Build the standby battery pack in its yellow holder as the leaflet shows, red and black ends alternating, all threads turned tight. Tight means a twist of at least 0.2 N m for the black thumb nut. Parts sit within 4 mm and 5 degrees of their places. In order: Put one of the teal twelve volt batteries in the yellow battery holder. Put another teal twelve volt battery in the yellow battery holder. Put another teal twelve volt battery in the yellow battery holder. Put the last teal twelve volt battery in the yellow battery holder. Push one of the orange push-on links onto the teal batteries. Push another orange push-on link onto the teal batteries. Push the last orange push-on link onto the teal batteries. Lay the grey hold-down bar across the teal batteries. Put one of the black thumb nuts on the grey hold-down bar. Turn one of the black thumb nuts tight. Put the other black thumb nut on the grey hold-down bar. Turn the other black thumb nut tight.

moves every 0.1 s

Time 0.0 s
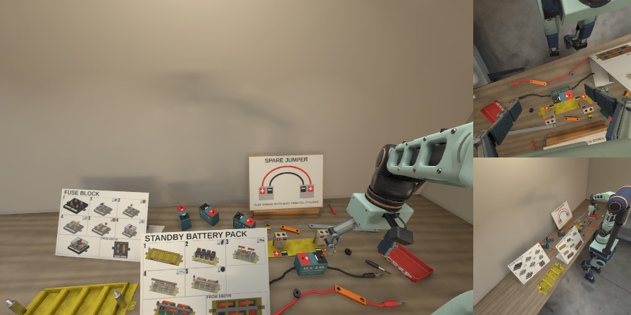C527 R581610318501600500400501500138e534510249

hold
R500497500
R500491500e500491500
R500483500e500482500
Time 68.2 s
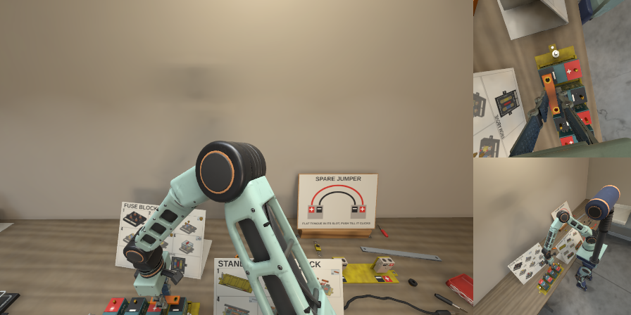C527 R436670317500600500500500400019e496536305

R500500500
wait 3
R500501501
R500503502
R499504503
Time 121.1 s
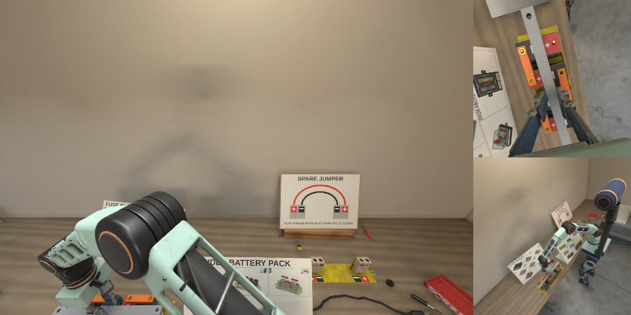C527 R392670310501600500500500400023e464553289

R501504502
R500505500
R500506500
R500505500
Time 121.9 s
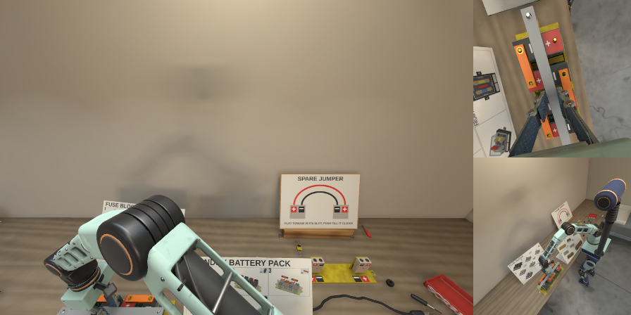C527 R392674310501600499499499400023e462556290

R500505500
R500505500
R500505500
R500505500
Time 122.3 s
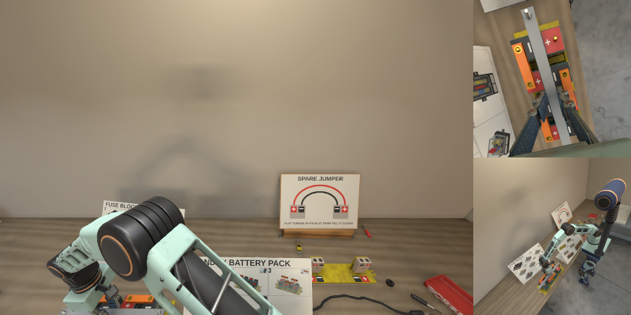C527 R392677310500600500500500400023e462557290

R500506500
R500500500
hold
hold
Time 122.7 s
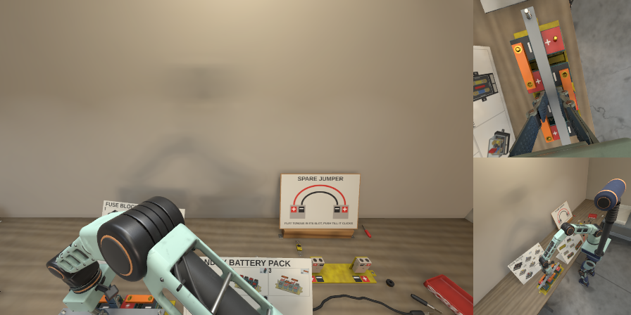C527 R392677310501600500500500400023e462556290

hold
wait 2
R501499500500500499510
R501500501500500500506
R500500501500500500500
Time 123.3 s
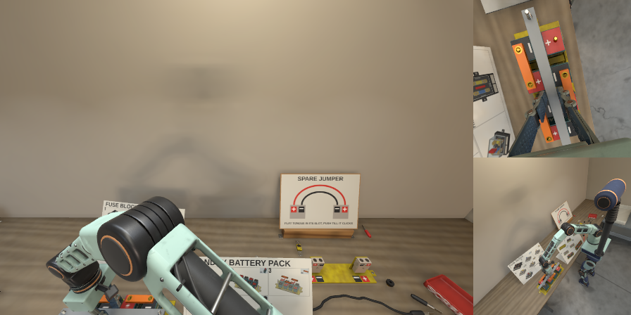C527 R392676310501600500500500400029e462556290

R500498500
R500490500
R501479500
R506467500
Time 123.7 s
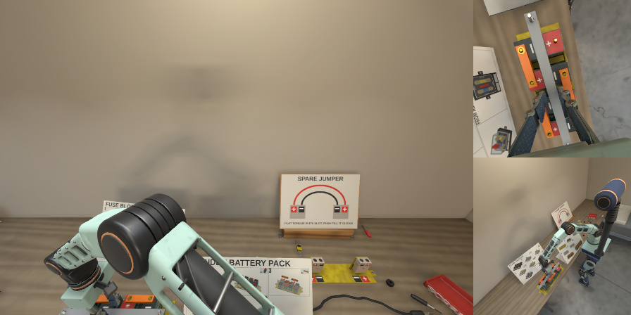C527 R393672311501600500500500400029e463554290

R511459501
R514452501500501500500
R516450500
R517449501500501499500
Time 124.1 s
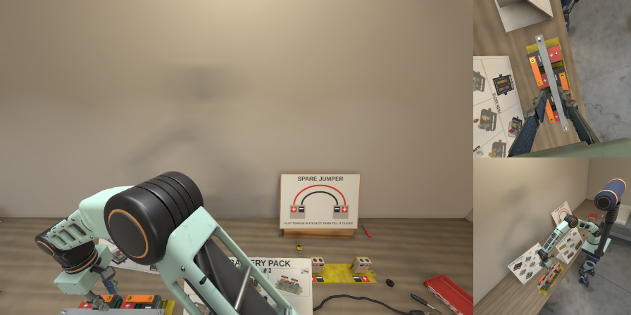C527 R397654311500600500499500400029e473541287

R518451502500501499519
R525455504
R533461506500501499500
R542471509
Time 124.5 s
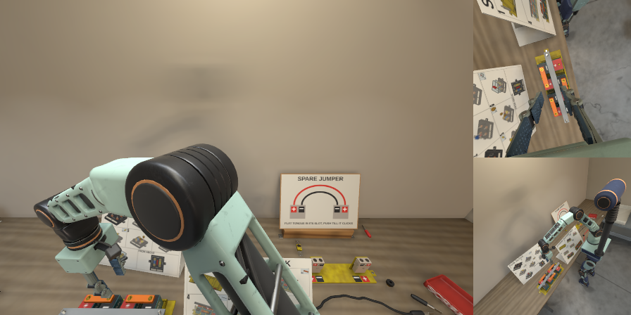C527 R409632313500600501497501400048e486529283

R548481510
R550488512500501499500
R551491512
R553492512499501499500
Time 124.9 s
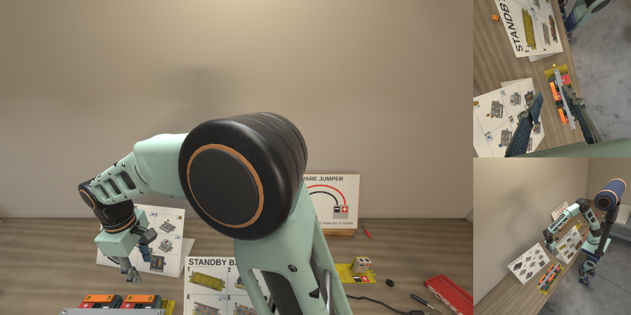C527 R431625318500600501496501400048e502519278

R552492512499501499500
R552493513
R551494512500501499500
R552495512
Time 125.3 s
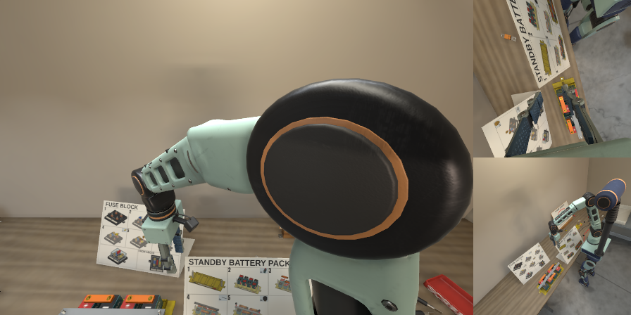C527 R454622323500600500494500400048e515514271

R552495512500501499500
R552496512
R552497512499501499500
R552498512
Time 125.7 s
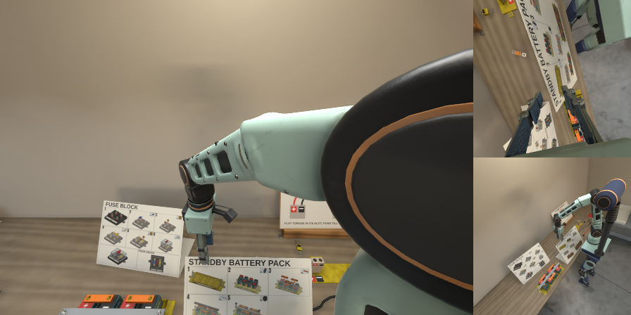C527 R478620328500600500493500400048e524511264

R551499511500501499500
R552500511500501499500
R552500511499501499500
R552501511
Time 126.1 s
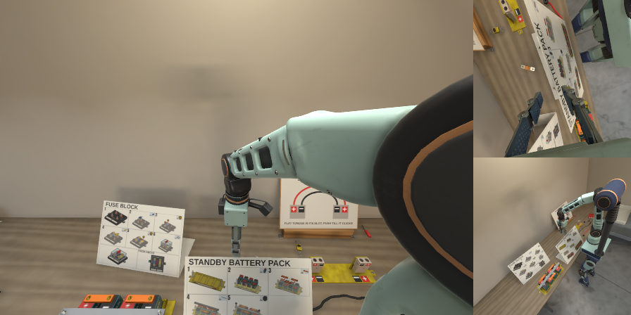C527 R498619332500600499492499400048e529510260

R553502511500501499500
R553502511500502499500
R551502511
R551503512500501499500
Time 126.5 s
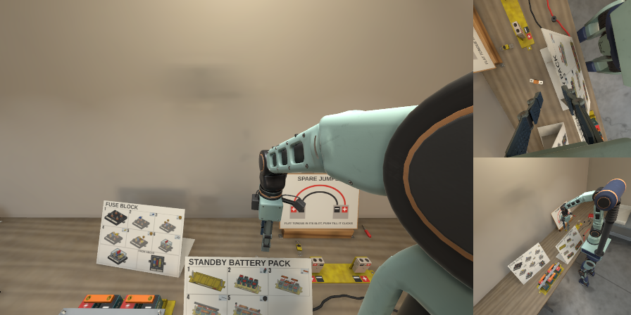C527 R524620338500600498490498401048e531511260

R552503511
R552504510500501499500
R552505509
R552507509500501499500
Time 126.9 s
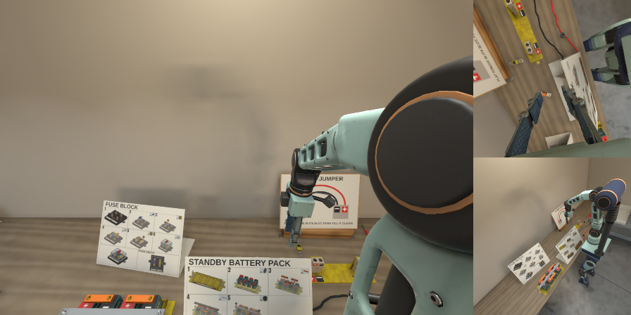C527 R548622342500600497489497401048e533511267

R552509509
R552510508500501499500
R553511506500502499500
R553513505
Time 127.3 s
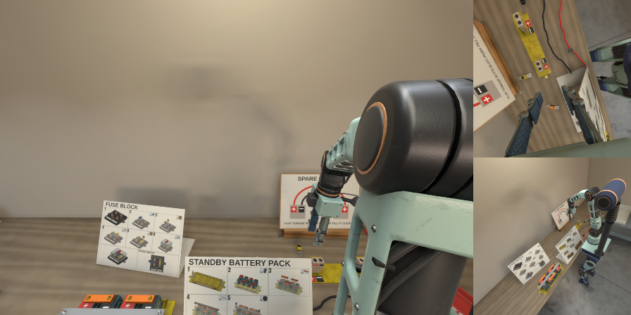C527 R571626345500600497487497401048e537514278

R551515505501501499500e512510527
R550516504501501499500e514512527
R551517503501501499500e519514527
R551518502
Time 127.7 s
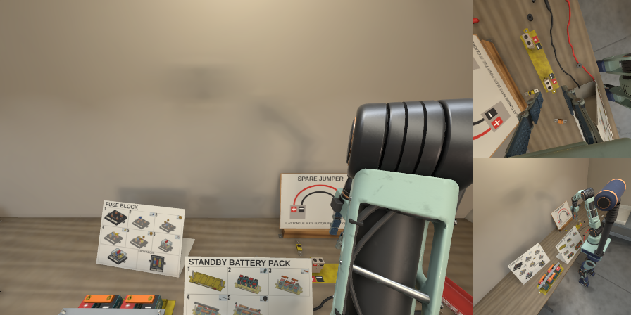C527 R594633346500600497486497401048e544519291

R550520502501501499500
R548521501
R548522500501501499500
R548523500502502499500
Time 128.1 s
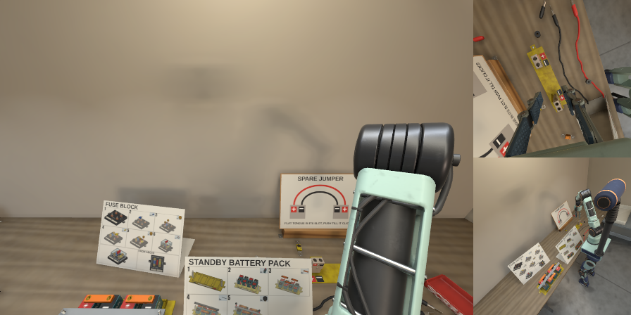C527 R613642347500600497485497401048e557528301

R548524499
R548524499
R547524500501501500500
R548525500e533532510
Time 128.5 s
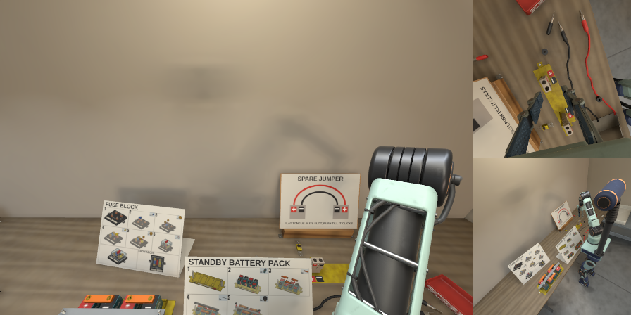C527 R637654346499600498483498401048e572540307

R547526499502501499500e532533508
R543530498
R538534497501501499500
R528536496501501499500
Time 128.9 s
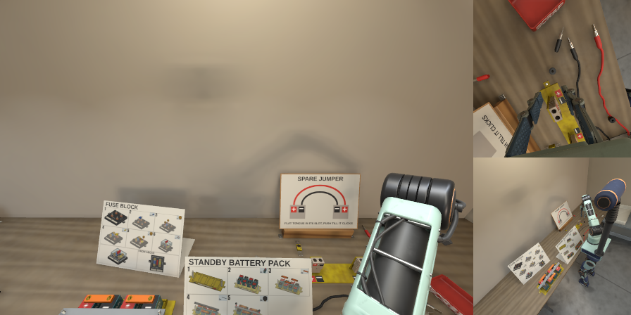C527 R656667345499600499482499402048e587557309

R519535496
R511526497
R505516498501501499500
R502508499
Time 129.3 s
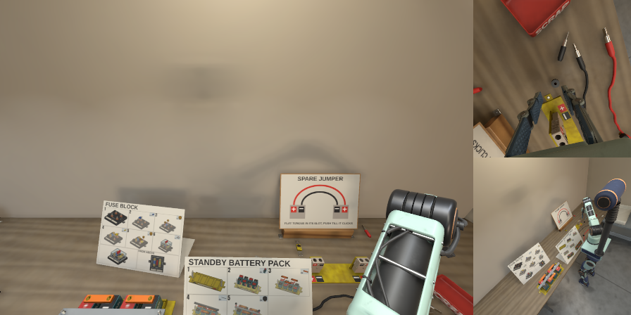C527 R662679343499600500481500402048e593566309

R501504499
R501501500
hold
hold
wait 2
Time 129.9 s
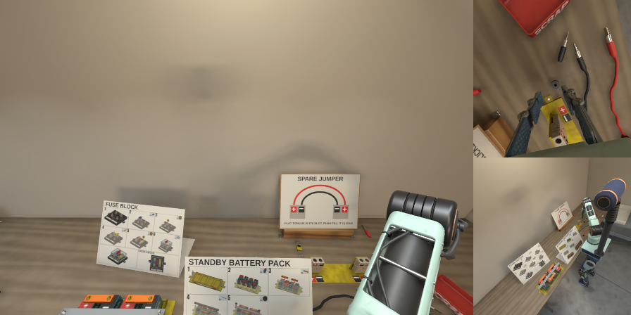C527 R663680343500600500481500402048e593567309

R500512496500499500500
R501523492500498500500
R501528492
R500526496
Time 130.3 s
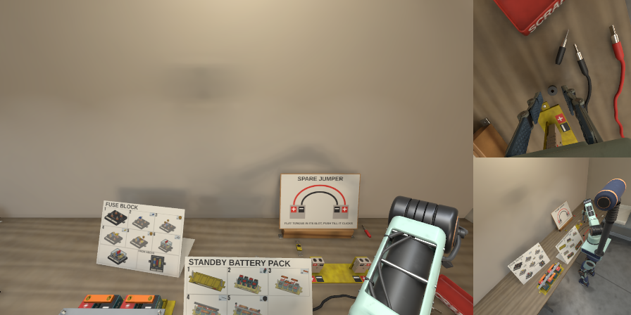C527 R663690340500600500482500402048e595571309

R500519499
R500513500
R500507500
R500505500
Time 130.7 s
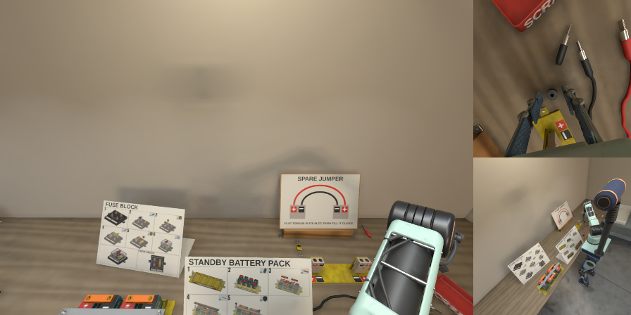C527 R663695340500600500482500402048e597574309

hold
hold
R500499500500500500464
Re497500503
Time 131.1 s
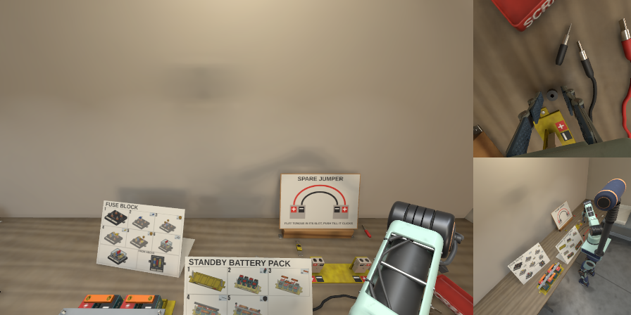C527 R663695340500600500482500402041e597575309

hold
hold
hold
hold
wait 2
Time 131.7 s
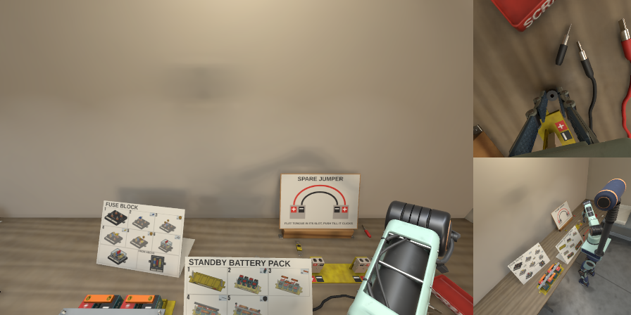C527 R663695340500600500482500402024e596575310

R496488500500499500500
R492474501500498500500
R488460501500497500500
R484454501500496500500
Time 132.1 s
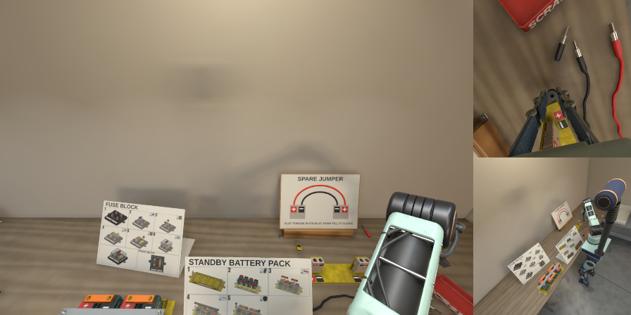C527 R660685340500600501485501401024e593566309

R479451501500495500500
R473454501500494501500
R465463502500493501500e472464494
R458471502499491501500e468466495
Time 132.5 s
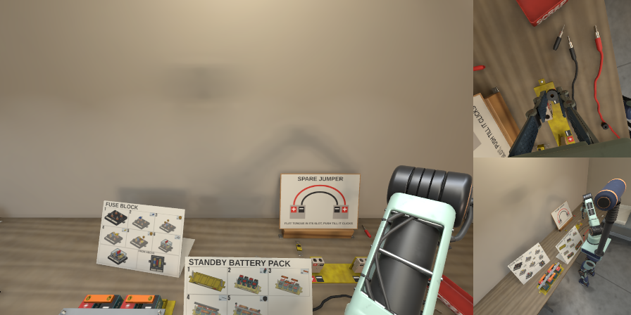C527 R648665341501600502494502400024e581547306

R452479502499490501500e468470495
R449485503499490501500
R448488503499490500500
R448489502499490501500
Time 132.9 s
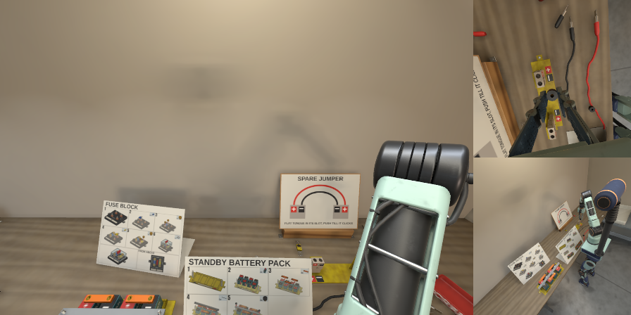C527 R629658342501600501508501400024e567534302

R447488503499490501500
R448488503499490501500
R447487502499490501500
R448487502499490501500
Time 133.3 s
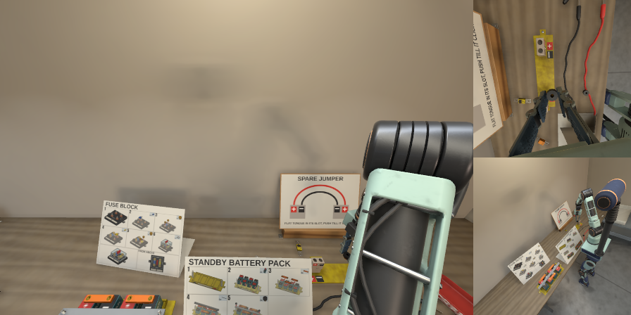C527 R603652343501600501524501403024e554524296

R448486502499490500500
R449485500499490500500
R449484499499490501500
R450483499500490501500
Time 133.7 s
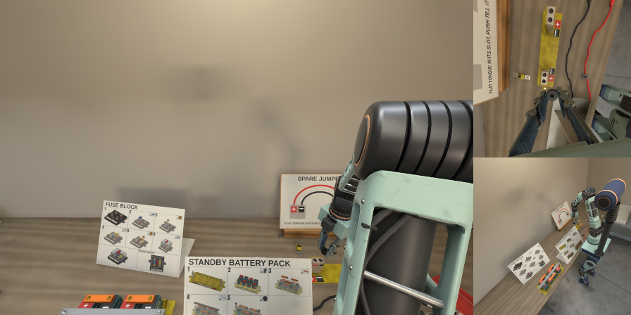C527 R580645344501600500539500408024e543518287

R451482499500490501500
R450481498499490501500
R450480497499491501500
R452480497500491501500
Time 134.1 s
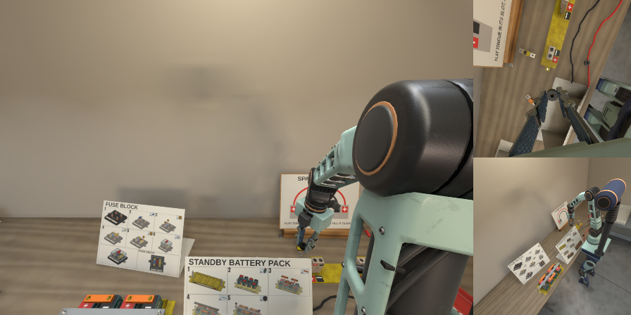C527 R557636343501600500553500415024e536513275

R452480496500490501500
R451481494500490501500
R450483493500490501500
R450485491499490501500
